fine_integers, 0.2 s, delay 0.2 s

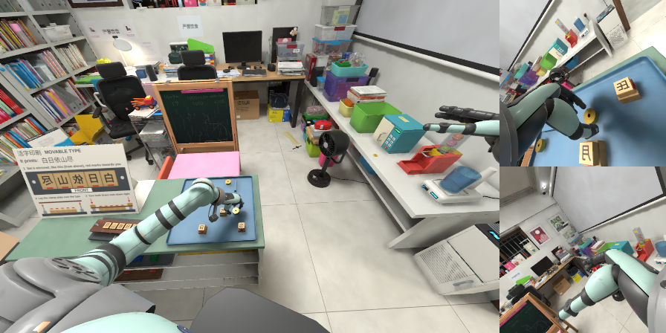R 510 -206 470, 51 85 -16, 86 -52 -3, 81, tips 13 -10 103, 18 89 104, 3 90 105. L 426 228 31, 0 0 -100, -78 63 0, 22, tips 13 -15 104, 13 -63 105, 6 -36 63. Base. Camera 113 29 641, 66 26 -70, 35 -94 -3
51039,-20576,46992,-17460,-9615,-14659,8060,1260,-1033,10330,1783,8897,10428,338,8962,10529,42615,22790,3093,-13496,28353,17,2174,1275,-1524,10435,1289,-6269,10490,554,-3646,6266,0,0,0

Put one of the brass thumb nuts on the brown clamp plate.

51026,-20588,46995,-17459,-9616,-14661,8060,1258,-1031,10331,1785,8896,10429,337,8961,10529,42655,22824,2057,-13505,28362,8,2191,1260,-1488,10466,1292,-6273,10488,554,-3637,6265,-2,1,0
